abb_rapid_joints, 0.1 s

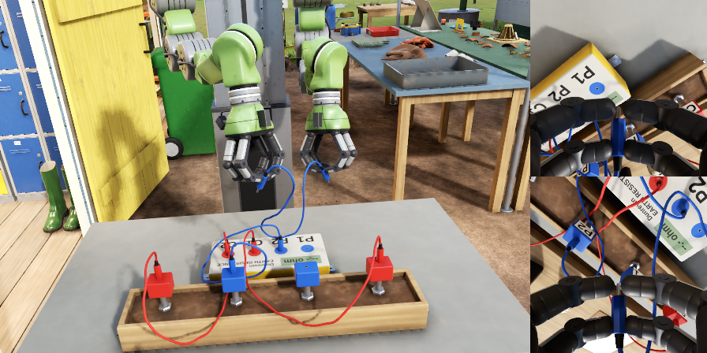R joints -20 29 52 29 34 -110 -80, 682 8 270, 31 7 -95, -68 71 -17, 4, tips 18 -10 131, 18 10 131, -18 12 131, -18 -12 131. L joints -4 -18 70 64 42 -120 -83, 558 165 219, 33 -3 -94, 58 79 18, 4, tips 18 10 131, 18 -10 131, -18 -12 131, -18 12 131. Torso joints 799. Base. Camera 1466 13 651, -90 1 -43, 4 100 -6
T_ROB_R: MoveAbsJ [-19.7,28.7,51.7,28.6,33.5,-110.0,-80.1], vmax, fine, tool0;
T_ROB_R: g_MoveTo 3.9;
T_ROB_R: Set_thumb [18.4,-10.2,130.6];
T_ROB_R: Set_index [18.4,9.7,130.5];
T_ROB_R: Set_middle [-18.4,11.7,131.2];
T_ROB_R: Set_ring [-18.4,-11.8,131.3];
T_ROB_L: MoveAbsJ [-3.6,-17.9,70.3,64.5,41.7,-120.0,-83.2], vmax, fine, tool0;
T_ROB_L: g_MoveTo 4.3;
T_ROB_L: Set_thumb [18.4,10.2,130.5];
T_ROB_L: Set_index [18.4,-10.1,130.8];
T_ROB_L: Set_middle [-18.4,-11.9,131.2];
T_ROB_L: Set_ring [-18.4,11.7,131.3];
Set_torso [799.3];
Set_base [0.0,0.0,0.0];

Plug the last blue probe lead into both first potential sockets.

T_ROB_R: MoveAbsJ [-20.1,31.9,43.4,29.8,29.9,-94.9,-81.1], vmax, fine, tool0;
T_ROB_R: g_MoveTo 4.5;
T_ROB_R: Set_index [18.4,10.4,130.5];
T_ROB_R: Set_middle [-18.4,0.7,125.2];
T_ROB_R: Set_ring [-18.4,-0.8,125.3];
T_ROB_L: MoveAbsJ [-3.7,-18.2,64.2,67.3,38.8,-106.1,-83.9], vmax, fine, tool0;
T_ROB_L: g_MoveTo 4.5;
T_ROB_L: Set_thumb [18.4,10.3,130.4];
T_ROB_L: Set_index [18.4,-10.3,130.7];
T_ROB_L: Set_middle [-18.4,-0.9,125.2];
T_ROB_L: Set_ring [-18.4,1.7,125.3];
